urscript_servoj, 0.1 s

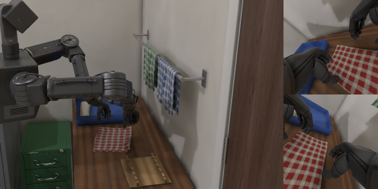R joints 99 32 -122 95 88 -28 24, 541 -55 96, -12 7 -99, 72 69 -4, 49, tips 13 8 104, 18 70 105, 3 70 105, -11 70 102, -23 73 92. L joints 102 19 -124 118 55 -78 141, 463 53 95, 2 -12 -99, -87 -50 4, 50, tips 13 -8 104, 18 -71 105, 3 -71 105, -10 -71 102, -23 -73 91. Torso joints 700. Base. Camera -103 -1432 781, 44 84 -33, 89 -46 2
servoj([1.7213, 0.5611, -2.1219, 1.6645, 1.5413, -0.4823, 0.4234]) # right
rq_move(99) # right
set_thumb([0.013, 0.008, 0.104]) # right
set_index([0.018, 0.070, 0.105]) # right
set_middle([0.003, 0.070, 0.105]) # right
set_ring([-0.011, 0.070, 0.102]) # right
set_little([-0.023, 0.073, 0.092]) # right
servoj([1.7887, 0.3276, -2.1630, 2.0599, 0.9597, -1.3601, 2.4627]) # left
rq_move(97) # left
set_thumb([0.013, -0.008, 0.104]) # left
set_index([0.018, -0.071, 0.105]) # left
set_middle([0.003, -0.071, 0.105]) # left
set_ring([-0.010, -0.071, 0.102]) # left
set_little([-0.023, -0.073, 0.091]) # left
set_torso([0.700])
set_base([0.000, 0.000, 0.0000])

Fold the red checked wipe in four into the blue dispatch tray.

servoj([1.5980, 0.5432, -2.0134, 1.5467, 1.7761, -0.5143, -0.0372]) # right
rq_move(98) # right
set_little([-0.023, 0.072, 0.092]) # right
servoj([1.7700, 0.1973, -2.1970, 2.0115, 1.0513, -1.4436, 2.6945]) # left
set_thumb([0.012, -0.008, 0.104]) # left
set_index([0.018, -0.070, 0.105]) # left
set_little([-0.023, -0.072, 0.091]) # left
set_torso([0.704])
set_base([0.000, 0.000, -0.0001])
